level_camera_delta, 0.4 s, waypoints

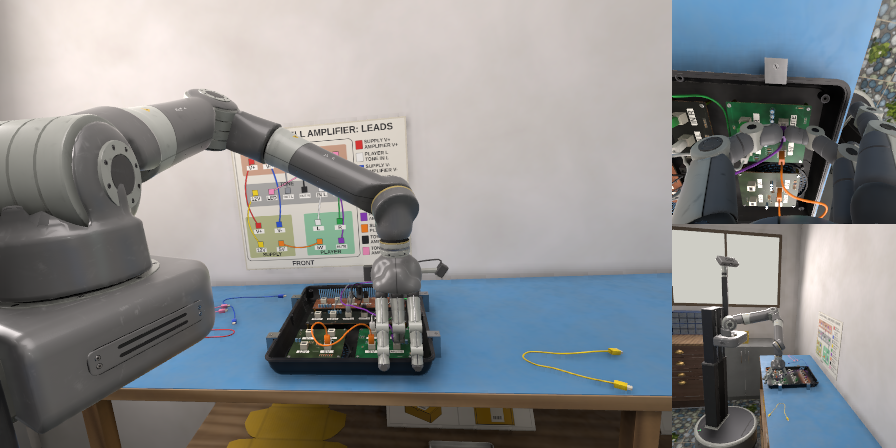R 100 384 712, -1 100 -1, -13 -1 -99, 1, tips 0 -14 159, 30 95 176, 0 11 160, -30 103 173. Base. Camera 437, -2 19 98, 100 8 0

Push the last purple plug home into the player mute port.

R505507499500500500499t500517488i500501500m500475483r500505496 B500500501
